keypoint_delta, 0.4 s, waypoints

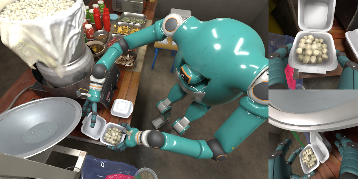R -198 614 262, -21 61 -76, -52 59 62, 122, tips 0 -70 145, 12 69 147, -12 69 147. L -69 709 210, -76 61 23, 29 0 96, 105, tips 0 62 145, 12 -62 147, -12 -58 147. Camera 736, 3 81 58, 100 -4 0

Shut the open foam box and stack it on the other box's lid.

R513496486502498497498503503t500500500i500500500m500500500 L500500500496500486505500514t500489502i500512501m500507501
